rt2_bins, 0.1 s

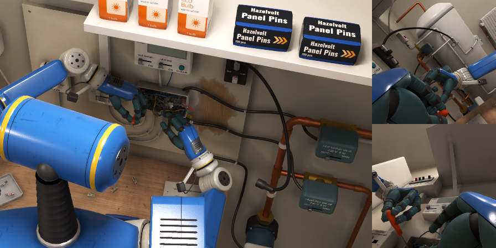R 614 -157 296, 67 75 0, 0 0 100, 15, tips 15 26 124, 15 67 125, 6 44 74. L 595 -76 314, -9 -33 -94, 5 94 -34, 5, tips 15 -35 125, 24 -55 126, 6 -57 125. Camera -590 -215 1515, 70 0 -71, 6 -100 6

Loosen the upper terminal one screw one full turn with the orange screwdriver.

0 128 128 128 128 128 128 216 128 128 128 128 128 128 128 128 128 129 128 128 128 128 128 255 128 128 128 128 128 128 128 128 128
